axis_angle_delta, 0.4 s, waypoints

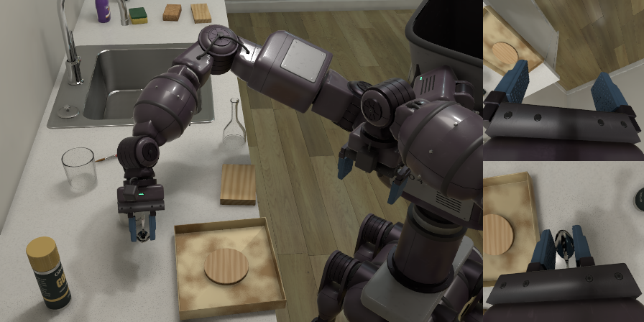R 718 -409 104, 44 46 -77, 77 -64 6, 28. L 457 -49 288, 0 0 -100, 0 100 0, 94. Camera 1179 228 929, -60 -49 -63, -64 77 2

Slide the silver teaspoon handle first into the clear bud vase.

right position: -13.1 -4.1 7.6; rotation: 0.66 -0.71 -0.25 20.9; gripper: 2.1
left position: 0.0 0.0 0.0
